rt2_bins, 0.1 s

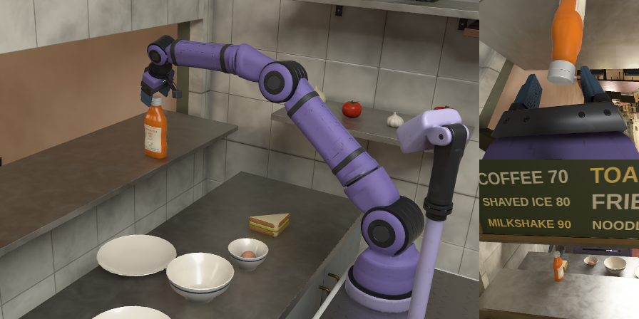R 1072 -217 408, 38 -30 -87, 17 95 -25, 68. Camera -6 1253 904, 43 -83 -36, -88 -47 5

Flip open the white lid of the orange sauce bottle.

0 128 130 128 128 129 128 104
